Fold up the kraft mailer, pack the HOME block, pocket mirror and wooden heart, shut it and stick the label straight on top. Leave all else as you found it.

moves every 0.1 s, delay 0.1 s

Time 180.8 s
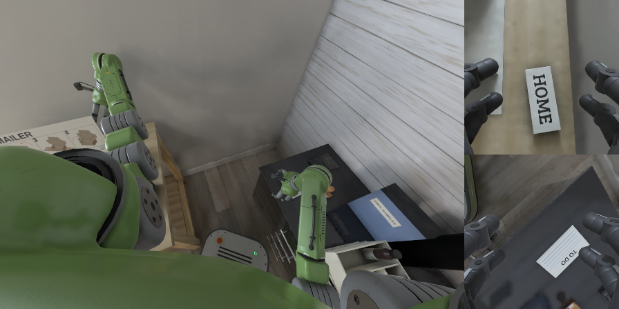C557 R554669314488595530529475592075t519454647i518546647m482546647r482454646e549627221 L348627385441579482470500595079t519548647i518452647m482453646r482547646e420588328 E517557

R500520499e500520501 L501520498e500519501
R500518499e500519501 L501518498e500518501
R501518499e500519501 L501516499e500517501
R501519499e500519501 L501517499e500518501
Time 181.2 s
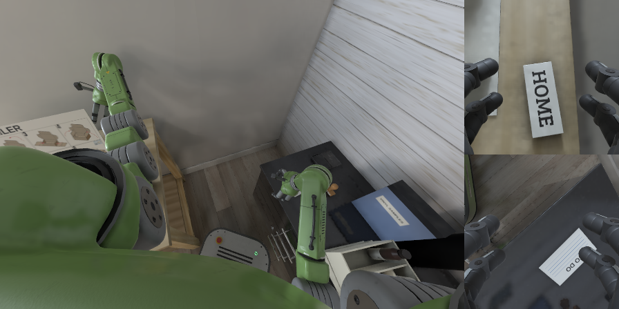C557 R554669314488595530529475592075t519454647i518546647m482546647r482454646e549627221 L348627385441579482470500595079t519548647i518452647m482453646r482547646e420588328 E517557

R501520499e500520501 L501519498e500519501
R500518499e500519501 L501518498e500518501
R500517499e500518501 L500516498e500517501
R500515499e500518501 L500514499e500516502
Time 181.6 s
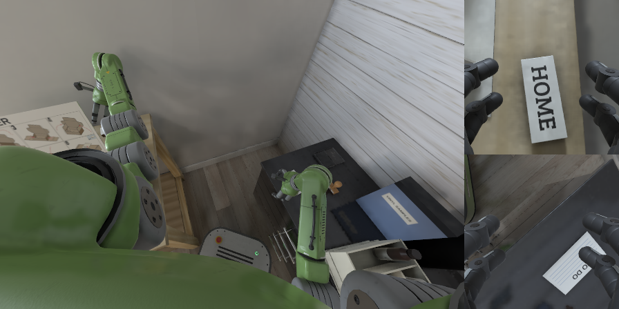C557 R554669314488595530529475592075t519454647i518546647m482546647r482454646e549627221 L348627385441579482470500595079t519548647i518452647m482453646r482547646e420588328 E517557

R501512499e500517502 L501511499e499515502
R501507499e500511502 L501506498e500510503
L501501498
hold
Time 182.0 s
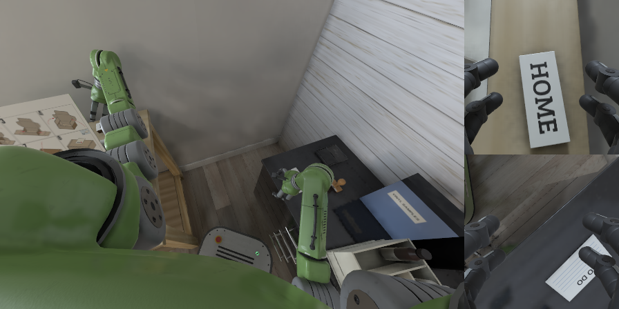C557 R554666314488595530529475592075t519454647i518546647m482546647r482454646e549627222 L348625385441579482470500595079t519548647i518452647m482453646r482547646e420588329 E517557

hold
hold
L497515500t500498500i500502500m500502500r500498500
L493528501t500496500i500505500m500505500r500495500
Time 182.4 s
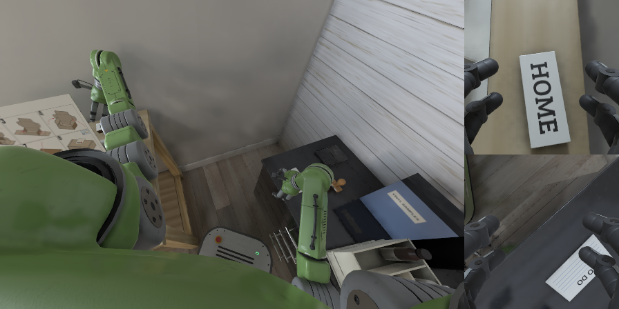C557 R554667314488595530529475592075t519454647i518546647m482546647r482454646e549628222 L348625385441579482470499595079t519548647i518452647m482453646r482547646e420589329 E517557

L494528500499501500500t500488499i500516499m500517499r500483499
R500500499 L498521499t500499500i500503500m500503500r500497500
L501517498t500501500i500498500m500498500r500502500
L502515499
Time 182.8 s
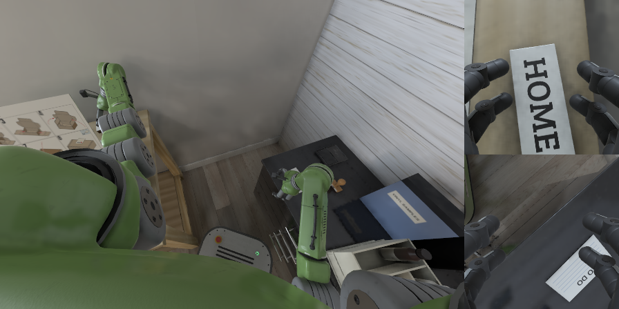C557 R554667314488595530529475592075t519454647i518546647m482546647r482454646e549628222 L346637385441579481470501595064t519541647i518461646m482462646r482538646e419588329 E517557

L501509499r500504500
hold
hold
Lt500497500i500503500m500503500r500497500
Lt500492500i500509500m500509500r500491500
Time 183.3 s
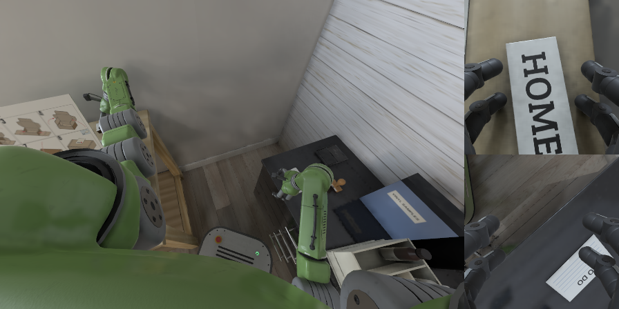C557 R554667314488595530529475592075t519454647i518546647m482546647r482454646e549628222 L346640386441579482470500596071t519543647i518456646m482457646r482542646e419589329 E517557

Lt500488500i500512500m500512500r500488500
Lt500489500i500512500m500512500r500488500
Lt500491498i500513498m500513498r500487498
Lt500481494i500528491m500529491r500471491
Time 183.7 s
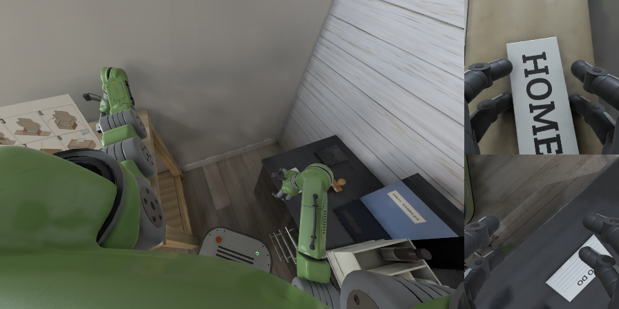C557 R554667314488595530529475592075t519454647i518546647m482546647r482454646e549628222 L346640386441579482471500596049t519532647i518467647m482466646r482534646e419589329 E517557

Lt500472489i500539482m500544481r500456481
Lt500482493i500526489m500538486r500462486
Lt500515506i500479508m500504501r500496502
Lm500505501
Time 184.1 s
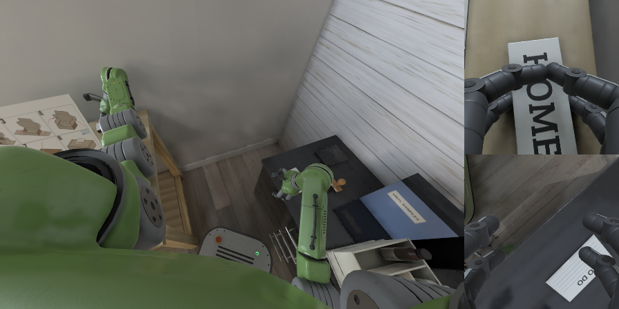C557 R554667314488595530529475592075t519454647i518546647m482546647r482454646e549628222 L346640386441579482471500596000t519510639i518498635m482468646r482532645e419589329 E517557

Lr500495502
L501501498t500505501i500490502m500508500r500494500
Lm500509499
Lm500511499r500493499
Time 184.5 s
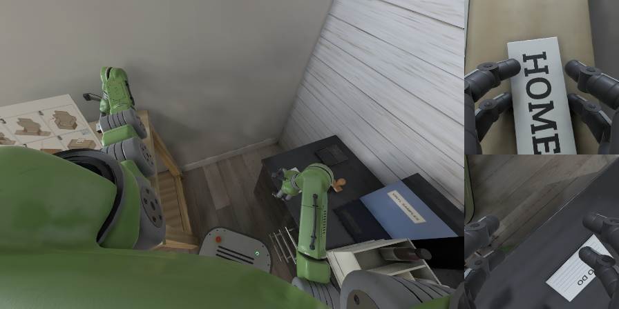C557 R554667314488595530529475592075t519454647i518546647m482546647r482454646e549628222 L346640386441579482471500596041t519529647i518472647m482466648r482532648e418589329 E517557

Lr500492499
R500497499 L501499498m500512498
R500492499e500493501 L500494498m500513498r500491498e500493500
R500487499e500487501 L500488498m500514497r500490498e500486500
R501483499e500482501 L501480499m500514497r500489498e500480500
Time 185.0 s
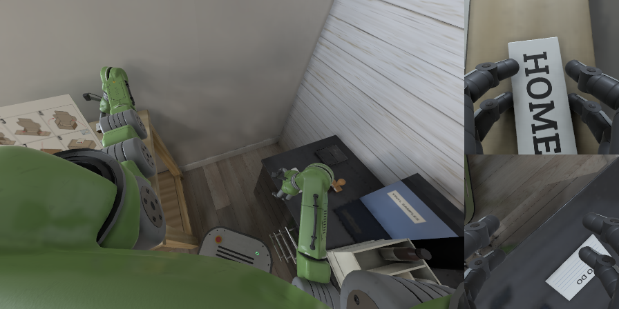C557 R554666314488595530529475592075t519454647i518546647m482546647r482454646e549627222 L346640385441579481471501596041t519529647i518471647m482466648r482533648e419589329 E517557

R501479499e500480501 L502477498m500515497r500488497e500480501
R501475499e500478502 L501472498m500515497r500487497e500479500
R501475499e500479502 L501474498m500516496r500486497e500478500
R500477499e500479502 L501475499r500485497e500477501
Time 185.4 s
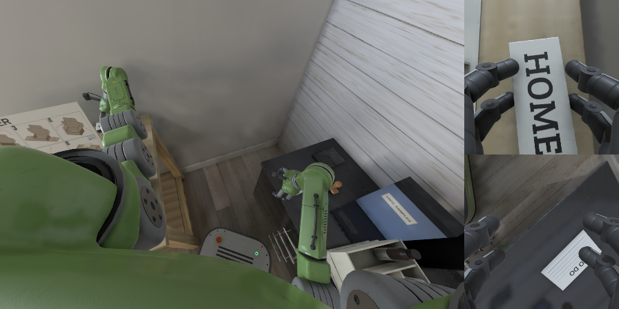C557 R554665314488595530529475592075t519454647i518546647m482546647r482454646e549627222 L346639385441579481471501596041t519529647i518471647m482467648r482533647e419589328 E517557

R500480499e500480501 L501479498m500517496e500479501
R501480499e500480501 L501479498r500484496e500479500
R501478499e500479501 L501478498m500518495r500483496e500477500
R501478499e500478501 L501476499r500482495e500476501
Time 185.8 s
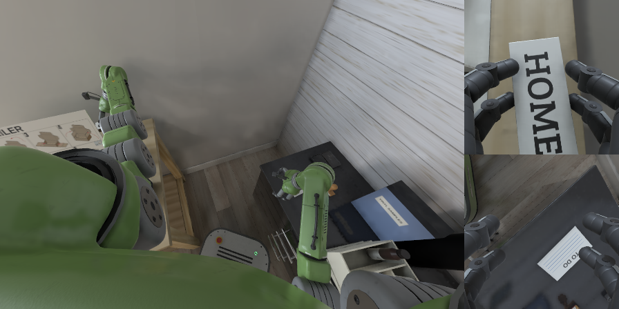C557 R554665314488595530529475592075t519454647i518546647m482546647r482454646e549627222 L346639385441579481471501596041t519529647i518471647m482468647r482533647e419589328 E517557

R500479499e500479501 L501477498m500519495r500481495e500478501
R500481499e500480501 L501479498m500519495e500479500
R501479499e500480501 L501478498m500520494r500480495e500478500
R501478499e500479501 L501477498r500479495e500477501
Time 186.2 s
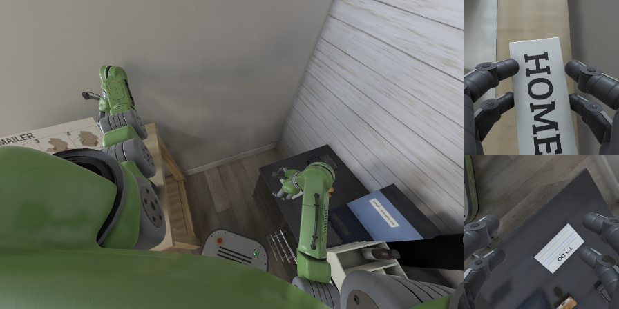C557 R554665314488595530529475592075t519454647i518546647m482546647r482454646e549627222 L346639385441579481471501596041t519529647i518471647m482468647r482533647e419589328 E517557

R501478499e500478501 L501477498m500521494e500477501
R500479498e500479501 L501478498r500478494e500477501
R500479499e500479501 L501478498m500522494r500477494e500477501
R501479499e500479501 L501477499e500477501
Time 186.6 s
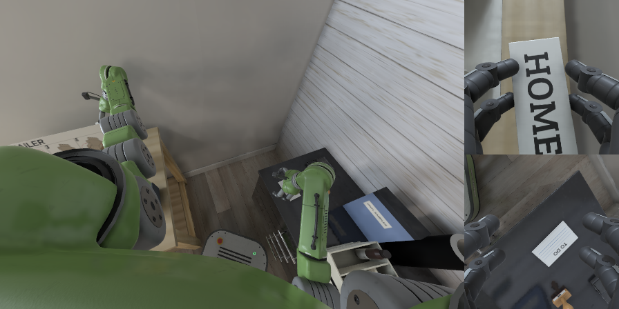C557 R554665314488595530529475592075t519454647i518546647m482546647r482454646e549627222 L346639385441579481471501596041t519529647i518471647m482468647r482533647e419589328 E517557

R501481499e500481501 L501479499m500523494r500476494e500479501
R501481499e500482501 L501480498m500524493r500475493e500481500
R500481499e500482501 L501481498e500480500
R500481499e500481501 L501480498m500525493r500474493e500479500
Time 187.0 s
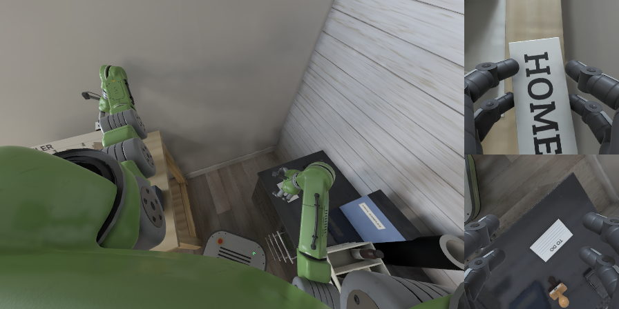C557 R554665314488595530529475592075t519454647i518546647m482546647r482454646e549627222 L346638386441579481471501596041t519529647i518471647m482468647r482533647e419589328 E517557

R501481498e500481501 L501479498r500473493e500479500
R501480498e500481501 L501479498m500526492r500472492e500479501
R501482499e500481501 L501481498e500479501
R501485499e500482500 L501484498m500527492r500471492e500479501
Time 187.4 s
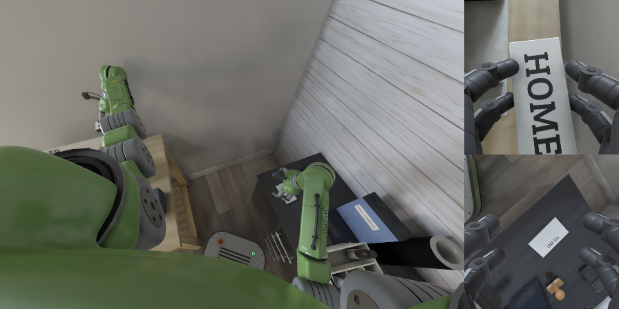C557 R554665314488595530529475592075t519454647i518546647m482546647r482454646e549627222 L346639385441579481471501596041t519529647i518471647m482468647r482533647e419589328 E517557

R501490499e500486500 L501488498e500483500
R500495499 Lm500528492r500470491e500491500
Lm500528491
Lm500529491r500469491
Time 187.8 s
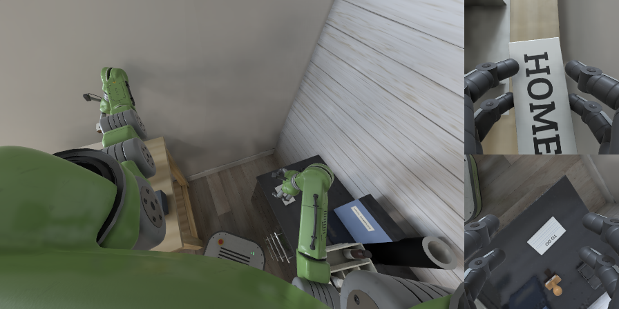C557 R554667314488595530529475592075t519454647i518546647m482546647r482454646e549627222 L346640385441579481471500596041t519529647i518471647m482468647r482532647e419589328 E517557

Lr500469490
Lm500530491r500468490
L503498498m500531490
L518499497500501500500r500467489
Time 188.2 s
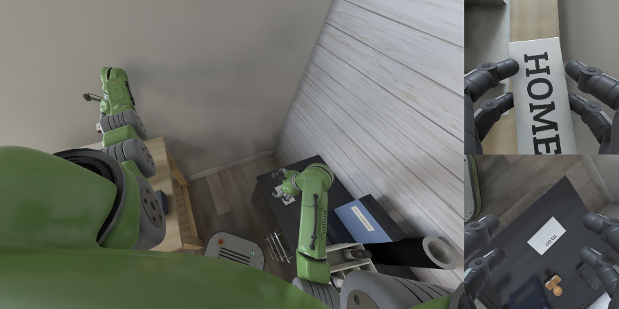C557 R554667314488595530529475592075t519454647i518546647m482546647r482454646e549627221 L346640385441579481471501596041t519529647i518471647m482468647r482532647e419589328 E517557

L538500494500503500500m500532490
L552502491500504501500r500466489
L558502490500505501500m500533489
L560502489500505500500r500465488
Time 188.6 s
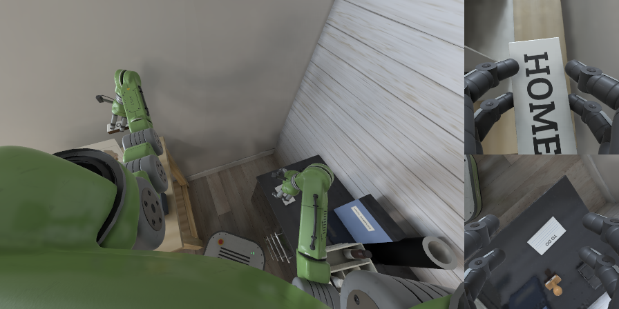C557 R554667314488595530529475592075t519454647i518546647m482546647r482454646e549627221 L362641383440578485475500597041t519529647i518471647m482468647r482532647e427604324 E517557

L559503488500506499500m500534489
L558504486499506500500r500465488
L557505485499506500500m500535488r500464487
L557505484499507500500
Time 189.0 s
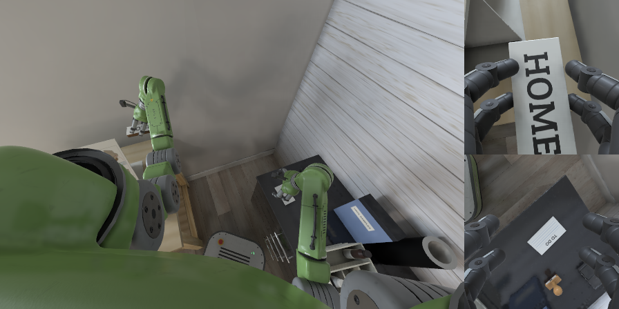C557 R554667314488595530529475592075t519454647i518546647m482546647r482454646e549627222 L387643379438578491485499599041t519529647i518471647m482468647r482532647e441619315 E517557

L557506481499508499500m500536487r500463487
L557506479499508499500
Re500499501 L556507477499509500500m500537487e523520472
L554509475499510500500r500462486
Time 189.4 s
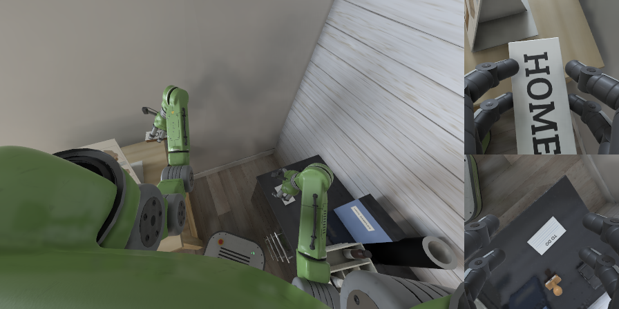C557 R554667314488595530529475592075t519454647i518546647m482546647r482454646e549627222 L411646371438578499498499600041t519529647i518471647m482468647r482532647e452628303 E517557

L553511473499511499500m500538486
L551511473499511499500
L551513472499511500500m500539485r500461485
Re500501501 L550515472500512500500e508502461
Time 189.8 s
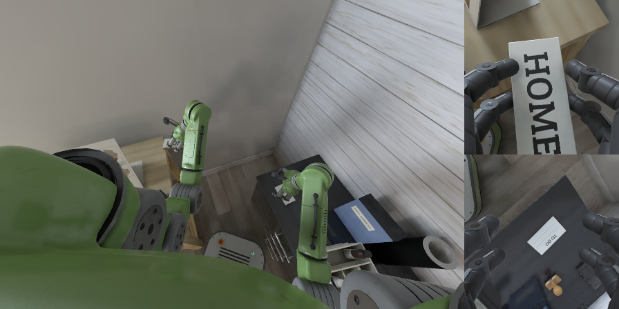C557 R554666314488595530529475592075t519454647i518546647m482546647r482454646e549626222 L433650361439578509515500599041t519529647i518471647m482468647r482532647e460635289 E517557

L550516471500512499500
L551517472499512499500
L551518474499512499500m500540485
L551518477499511499500
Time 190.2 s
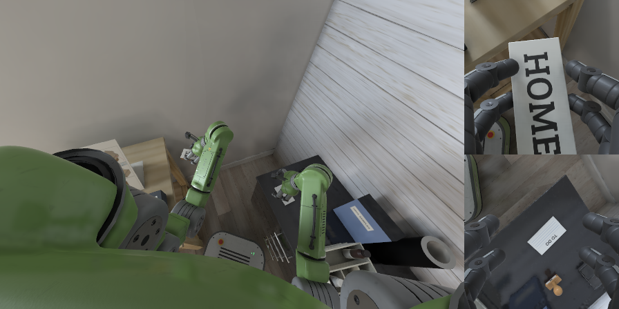C557 R554668314488595530529475592075t519454647i518546647m482546647r482454646e549628222 L454658350441578520532500595041t519529647i518471647m482468647r482532647e462638273 E517557

L552519478499511500500m500540484
R500499499 L541515483500508500500
L520508491500504499500r500461484
L505502497
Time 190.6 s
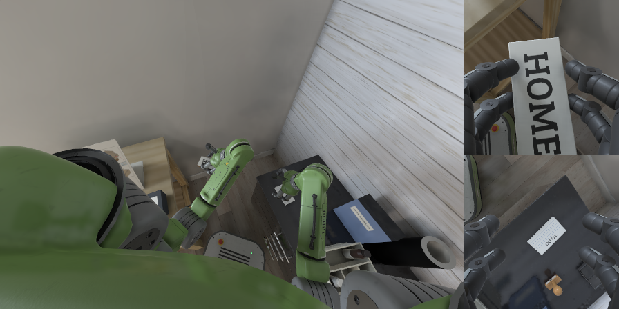C557 R554668314488595530529475592075t519454647i518546647m482546647r482454646e549628222 L473665342444578528545500589041t519529647i518471647m482468647r482532647e462638267 E517557

hold
Le500492500
hold
hold
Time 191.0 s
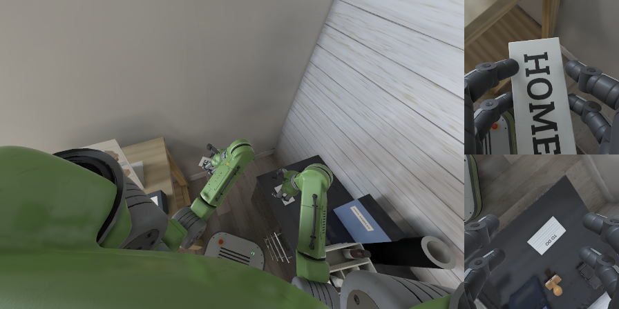C557 R554668314488595530529475592075t519454647i518546647m482546647r482454646e549628222 L473665342445579528545500589041t519529647i518471647m482468647r482532647e463638266 E517557

hold
hold
B499500500
B497499500
B495499501
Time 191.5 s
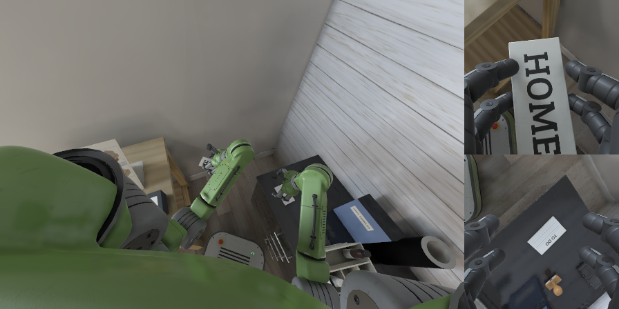C557 R554668314487595530529475592075t519454647i518546647m482546647r482454646e549628222 L473665342445579528545500589041t519529647i518471647m482468647r482532647e462637266 E517557

B494499501
B492499501
B491498501
B491498501
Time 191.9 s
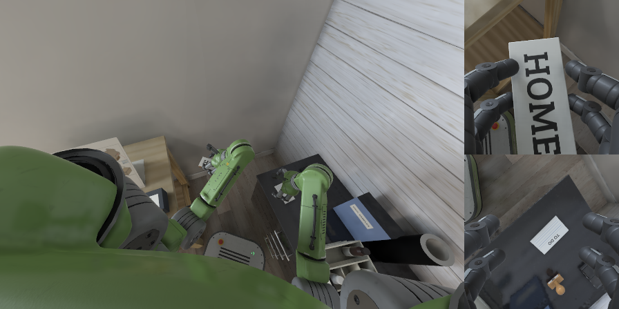C557 R554668314488595530529475592075t519454647i518546647m482546647r482454646e549628222 L473665342445579528545500589041t519529647i518471647m482468647r482532647e462637267 E517557

B490498501
B490498501
B490498502
B490498502
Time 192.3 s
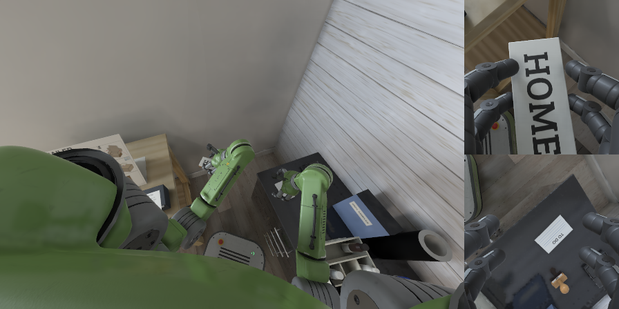C557 R554668314488595530529475592075t519454647i518546647m482546647r482454646e549628223 L473665342445579528545500589041t519529647i518471647m482468647r482532647e463637267 E517557

B490499501
B491499501
B493499501
B494498501
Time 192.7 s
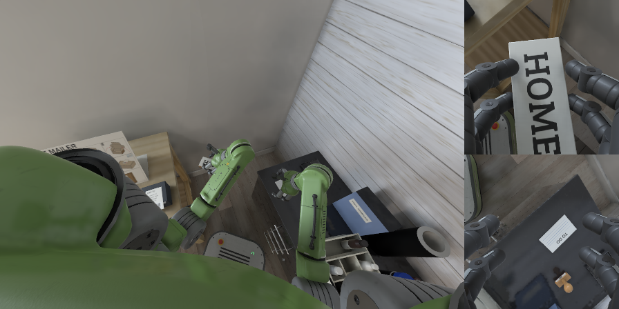C557 R554667314488595530529475592075t519454647i518546647m482546647r482454646e549628223 L473665342445579528545500589041t519529647i518471647m482468647r482532647e463638267 E517557

B495499500
B497499500
hold
B499500500
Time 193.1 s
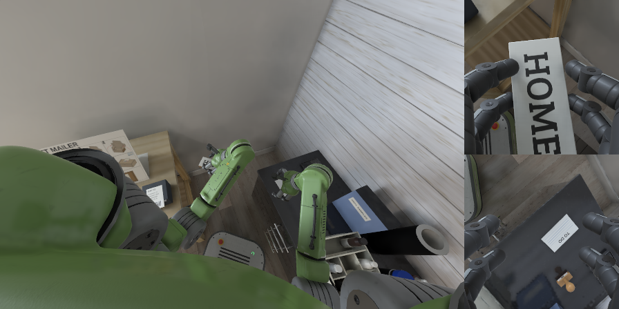C557 R554668314488595530529475592075t519454647i518546647m482546647r482454646e549628222 L473665342445579528545500589041t519529647i518471647m482468647r482532647e462638267 E517557

B498500500
B496500501
B495499501
B494499501
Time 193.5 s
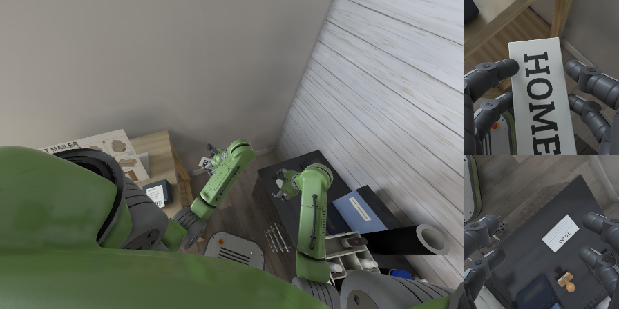C557 R554668314487595530529475592075t519454647i518546647m482546647r482454646e549628222 L473665342445579527545500589041t519529647i518471647m482468647r482532647e462637266 E517557

B492498501
B491498501
B490498501
B490498501
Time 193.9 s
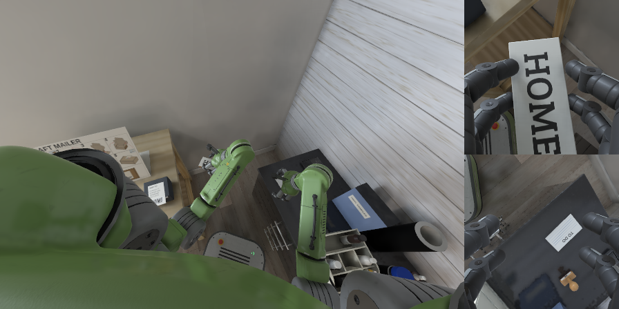C557 R554668314488595530529475592075t519454647i518546647m482546647r482454646e549628222 L473665342445579528545500589041t519529647i518471647m482468647r482532647e462637267 E517557

B490498501
B490498501
B490499502
B491499502
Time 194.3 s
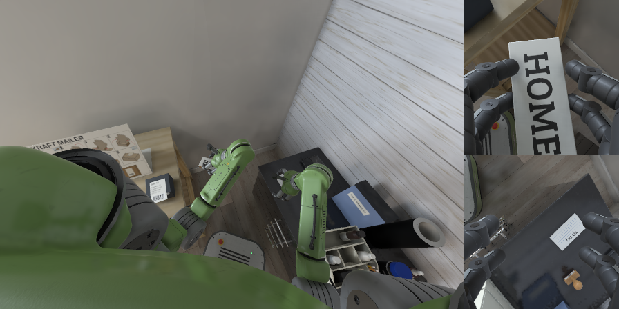C557 R554668314488595530529475592075t519454647i518546647m482546647r482454646e549628223 L473665342445579528545500589041t519529647i518471647m482468647r482532647e463637267 E517557

B492498501
B493498500
B494499501
B495500501
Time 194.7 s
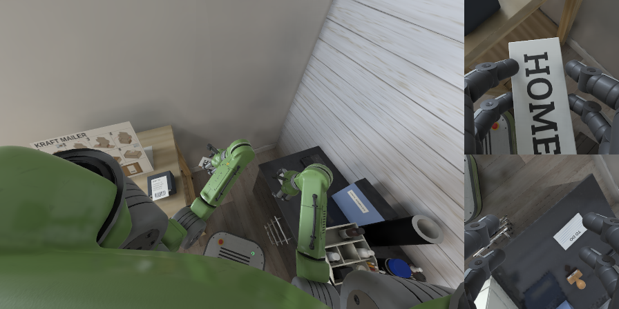C557 R554668314488595530529475592075t519454647i518546647m482546647r482454646e549628223 L473665342445579528545500589041t519529647i518471647m482468647r482532647e463638267 E517557

hold
B499500500
B499499500
B498499500
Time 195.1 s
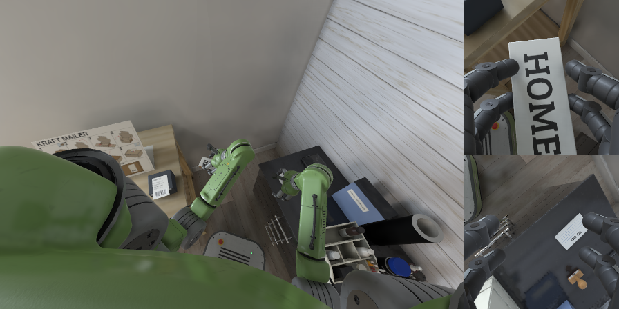C557 R554667314488595530529475592075t519454647i518546647m482546647r482454646e549628222 L474665342445579528545500589041t519529647i518471647m482468647r482532647e463638267 E517557

B496499500
B495499501
B493499501
B492499501
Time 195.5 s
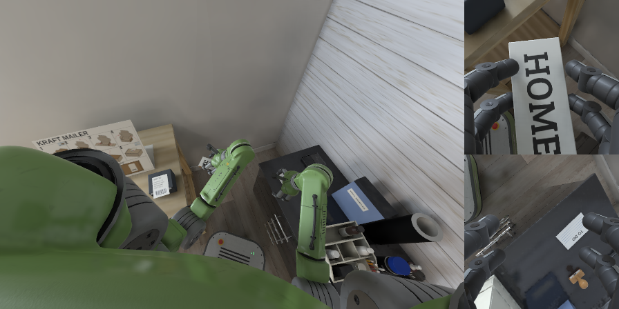C557 R554668314487595530529475592075t519454647i518546647m482546647r482454646e549628222 L473665342445579528545500589041t519529647i518471647m482468647r482532647e462637266 E517557

B491498501
B490498501
B490498501
B490498501
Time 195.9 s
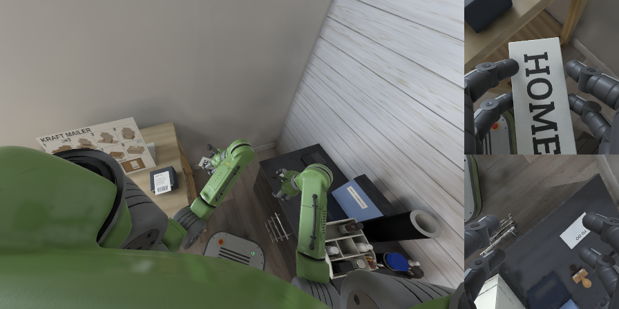C557 R554668314488595530529475592075t519454647i518546647m482546647r482454646e549628222 L473665342445579528545500589041t519529647i518471647m482468647r482532647e463637267 E517557

B490498502
B490498502
B491499501
B492499501
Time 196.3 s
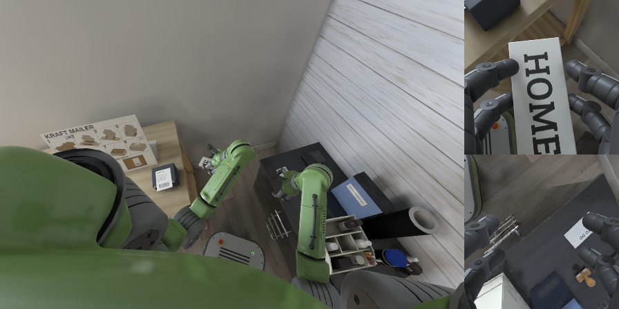C557 R554668314488595530529475592075t519454647i518546647m482546647r482454646e549628223 L473665342445579528545500589041t519529647i518471647m482468647r482532647e463637267 E517557

B493499501
B494498501
B495499500
hold
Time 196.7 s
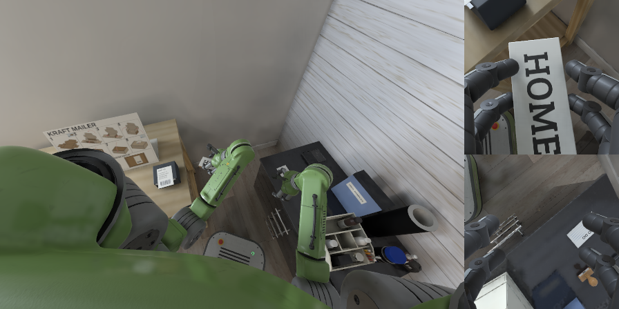C557 R554668314488595530529475592075t519454647i518546647m482546647r482454646e549628223 L474665342445579528545500589041t519529647i518471647m482468647r482532647e463637267 E517557

hold
hold
hold
hold
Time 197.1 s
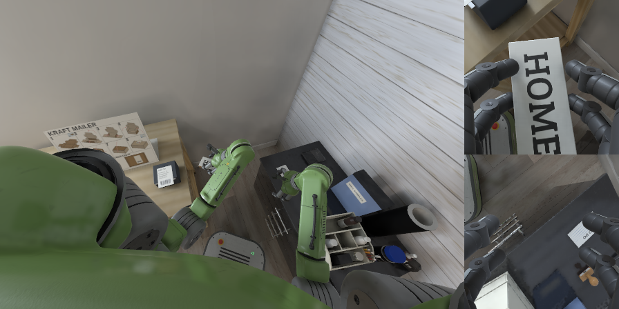C557 R554668314488595530529475592075t519454647i518546647m482546647r482454646e549628222 L473665342445579528545500589041t519529647i518471647m482468647r482532647e463637266 E517557

B499501501
B499502502
B498503502
B498505503
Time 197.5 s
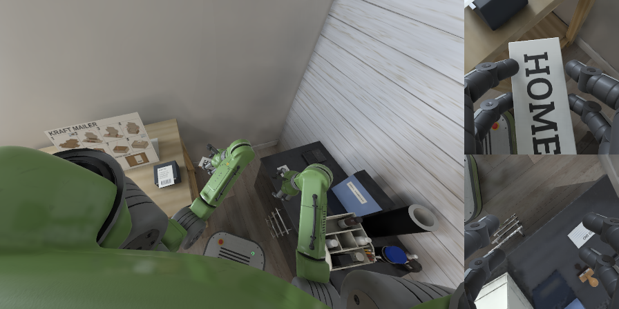C557 R554668314487595530529475592075t519454647i518546647m482546647r482454646e549628222 L473665342445579528545500589041t519529647i518471647m482468647r482532647e462637266 E517557

B497506504
B497507504
B497508505
B497510506
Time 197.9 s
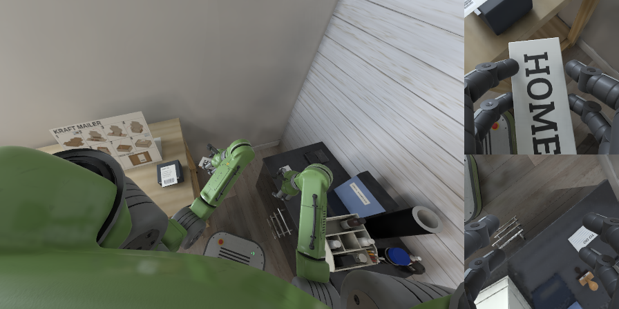C557 R554668314487595530529475592075t519454647i518546647m482546647r482454646e549628222 L473665342445579528545500589041t519529647i518471647m482468647r482532647e463637266 E517557

B496510506
B496510506
B496509506
B496509506
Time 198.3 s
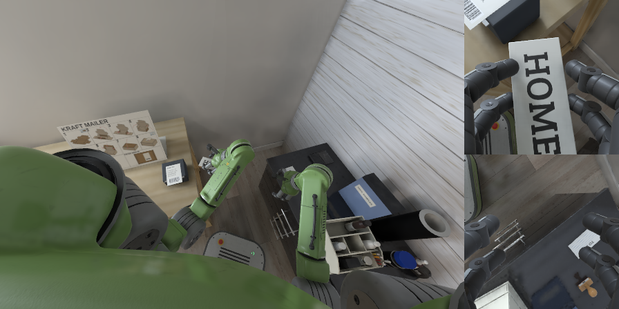C557 R554668314488595530529475592075t519454647i518546647m482546647r482454646e549628222 L473665342445579528545500589041t519529647i518471647m482468647r482532647e463637266 E517557

B496509505
B497508505
B497507504
B498506504
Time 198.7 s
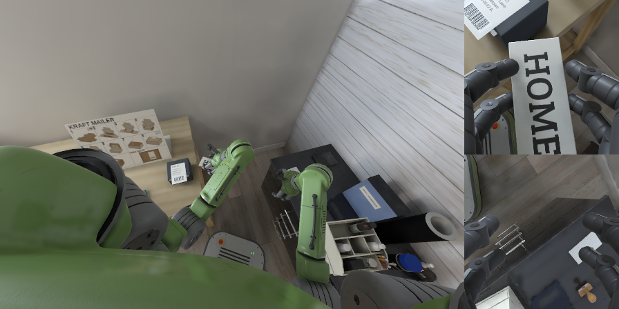C557 R554668314488595530529475592075t519454647i518546647m482546647r482454646e549628222 L474665342445579528545500589041t519529647i518471647m482468647r482532647e463637267 E517557

B498505503
B499503502
B499502501
hold
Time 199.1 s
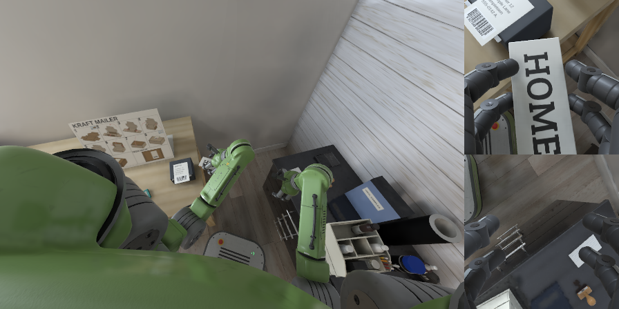C557 R554667314488595530529475592075t519454647i518546647m482546647r482454646e549628222 L474665342445579528545500589041t519529647i518471647m482468647r482532647e463637266 E517557

B499501501
B499503501
B498505502
B498506503
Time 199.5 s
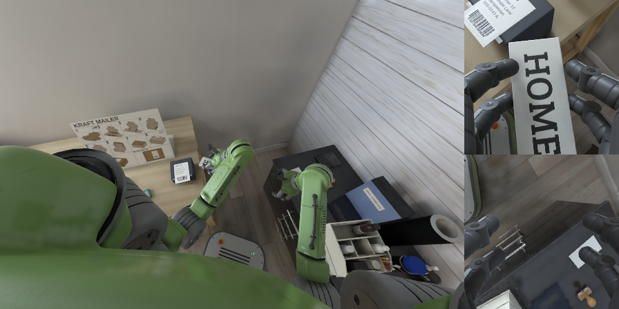C557 R554668314487595530529475592075t519454647i518546647m482546647r482454646e548628222 L473665342445578528545500589041t519529647i518471647m482468647r482532647e462637266 E517557

B497506505
B497508505
B497509505
B497509505
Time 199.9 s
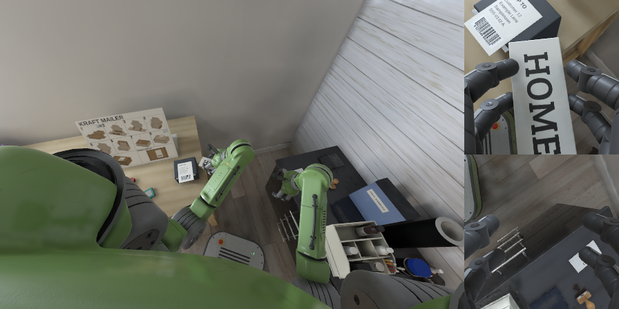C557 R554668314487595530529475592075t519454647i518546647m482546647r482454646e549628222 L473665342445579528545500589041t519529647i518471647m482468647r482532647e463637266 E517557

B496509506
B496510506
B496510506
B496509506
